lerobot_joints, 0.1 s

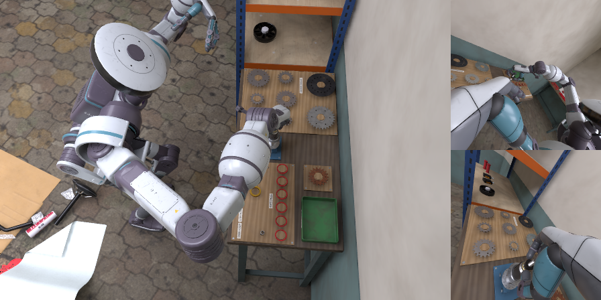R joints 147 40 -103 121 85 -50 32, 640 32 944, 1 -1 -100, 59 81 0, 16, tips 24 33 133, 25 84 135, 9 56 95. L joints 35 54 59 141 141 -87 73, 296 269 1151, -40 -86 -32, -92 35 19, 119, tips 21 14 152, 30 -130 154, 6 -130 154. Torso joints 276. Base. Camera 604 -827 2341, -9 47 -88, 99 14 -2
{"right_j1.pos": 147.4, "right_j2.pos": 40.4, "right_j3.pos": -103.0, "right_j4.pos": 121.3, "right_j5.pos": 85.0, "right_j6.pos": -50.1, "right_j7.pos": 32.0, "right_grip.pos": 14, "right_thumb_x.pos": 23.6, "right_thumb_y.pos": 33.0, "right_thumb_z.pos": 133.3, "right_index_x.pos": 25.4, "right_index_y.pos": 83.8, "right_index_z.pos": 135.4, "right_middle_x.pos": 8.7, "right_middle_y.pos": 55.5, "right_middle_z.pos": 95.0, "left_j1.pos": 34.6, "left_j2.pos": 54.3, "left_j3.pos": 59.4, "left_j4.pos": 141.4, "left_j5.pos": 141.1, "left_j6.pos": -87.4, "left_j7.pos": 73.2, "left_grip.pos": 100, "left_thumb_x.pos": 21.4, "left_thumb_y.pos": 13.6, "left_thumb_z.pos": 151.9, "left_index_x.pos": 29.9, "left_index_y.pos": -129.7, "left_index_z.pos": 153.6, "left_middle_x.pos": 5.8, "left_middle_y.pos": -130.2, "left_middle_z.pos": 154.5, "t1.pos": 276.1, "forward.pos": 0.0, "left.pos": 0.0, "turn_left.pos": 0.0}

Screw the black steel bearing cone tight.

{"right_j1.pos": 143.1, "right_j2.pos": 40.8, "right_j3.pos": -99.2, "right_j4.pos": 116.4, "right_j5.pos": 99.5, "right_j6.pos": -49.4, "right_j7.pos": 4.7, "right_grip.pos": 13, "right_thumb_x.pos": 23.7, "right_thumb_y.pos": 33.1, "right_thumb_z.pos": 133.3, "right_index_x.pos": 25.3, "right_index_y.pos": 83.8, "right_index_z.pos": 135.6, "right_middle_x.pos": 8.7, "right_middle_y.pos": 54.6, "right_middle_z.pos": 92.9, "left_j1.pos": 34.5, "left_j2.pos": 54.3, "left_j3.pos": 59.3, "left_j4.pos": 141.4, "left_j5.pos": 141.1, "left_j6.pos": -87.5, "left_j7.pos": 73.1, "left_grip.pos": 100, "left_thumb_x.pos": 21.3, "left_thumb_y.pos": 13.5, "left_thumb_z.pos": 151.9, "left_index_x.pos": 30.0, "left_index_y.pos": -129.6, "left_index_z.pos": 153.6, "left_middle_x.pos": 5.8, "left_middle_y.pos": -130.1, "left_middle_z.pos": 154.5, "t1.pos": 275.9, "forward.pos": 0.0, "left.pos": 0.0, "turn_left.pos": 0.0}
